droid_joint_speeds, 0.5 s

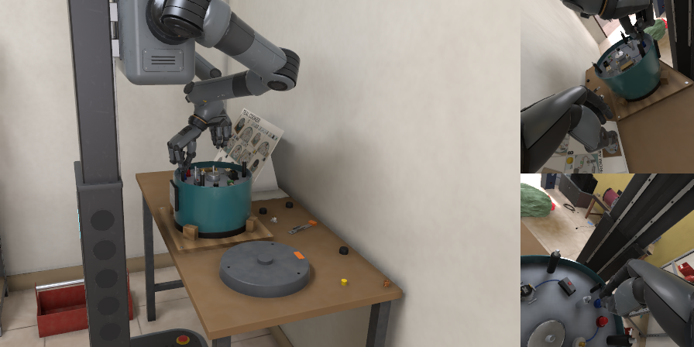R joints 67 5 -103 105 96 -67 -87, 147 96 195, 0 1 -100, -97 -26 -1, 0, tips 16 42 123, 24 52 125, 6 44 69, -13 40 61. L joints -1 91 -40 117 116 -36 -81, 331 330 203, 0 0 -100, -17 99 0, 22, tips 17 -28 123, 25 -66 124, 6 -66 124, -13 -41 67. Torso joints 838. Base. Camera -178 -1300 682, 37 87 -33, 93 -37 5

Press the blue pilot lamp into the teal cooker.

[0.07, 0.01, 0.05, 0.07, 0.04, -0.01, 0.05, 1.00, 0.000, -0.015, 0.002, 0.002, 0.019, 0.004, 0.000, 0.000, 0.007, 0.000, -0.002, 0.007, 0.00, 0.01, 0.00, 0.01, -0.01, 0.01, 0.01, 0.77, 0.000, 0.000, 0.000, 0.000, 0.000, 0.000, 0.000, 0.000, 0.000, 0.000, 0.000, 0.000, -0.001, 0.000, 0.000, 0.000]
